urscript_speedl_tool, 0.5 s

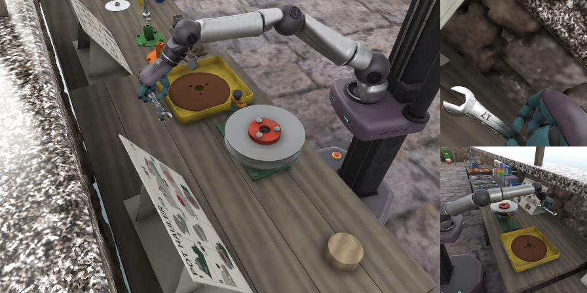R -204 730 876, -11 99 -2, -86 -11 -49, 5, tips 18 33 106, 18 60 108, 6 45 63, -11 43 56, -22 42 51. Base. Camera 1674, 1 73 68, 100 -1 0

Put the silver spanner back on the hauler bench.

speedl(in_tool([0.001, -0.003, -0.005, 0.00, 0.00, 0.00]), a=5)
rq_move(255)
set_thumb([-0.002, -0.004, 0.002])
set_index([0.000, 0.001, 0.000])
set_middle([0.000, 0.000, 0.000])
set_ring([0.000, 0.000, 0.000])
set_little([0.000, 0.000, 0.000])
set_base([0.090, -0.031, 0.000])
